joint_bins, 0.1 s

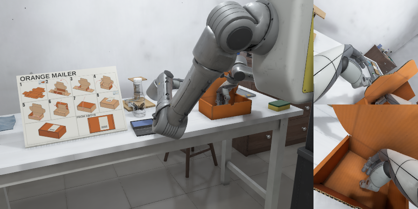R joints 34 27 -48 104 28 -86 65, 599 -88 773, -26 13 -96, 96 -3 -27, 24, tips 15 29 134, 25 70 135, 6 69 135, -11 71 131. L joints 26 18 -14 87 80 -41 31, 715 53 886, -3 -98 -18, -100 3 0, 38, tips 14 -23 135, 24 -78 135, 6 -78 136, -11 -79 131. Torso joints 718. Base. Camera -555 670 1263, 89 -31 -32, -34 -94 -3

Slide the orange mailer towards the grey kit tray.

128 128 128 128 128 128 128 81 128 128 128 128 128 128 128 129 128 128 128 128 124 127 126 135 123 129 133 95 128 128 127 128 128 128 128 128 128 128 128 128 128 128 128 128
